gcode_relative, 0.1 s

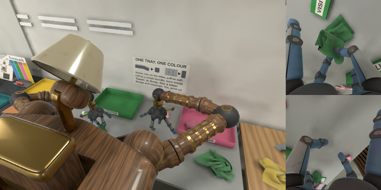R 588 -163 997, 0 0 -100, -97 26 0, 52, tips 0 -36 179, 144 0 160, 0 36 179, -144 0 159. L 530 292 885, -3 -23 -97, 15 96 -23, 7, tips 0 17 178, 129 0 171, 1 -9 180, -116 0 177. Base. Camera -244 -368 1908, 75 28 -60, 35 -94 -1

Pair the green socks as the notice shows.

T1 G91 G1 X0.0 Y0.0 Z0.0 A0.0 B0.0 C0.0 S53.0
T2 G91 G1 X-0.7 Y6.3 Z-1.7 A-1.3 B0.2 C2.0 S0.4
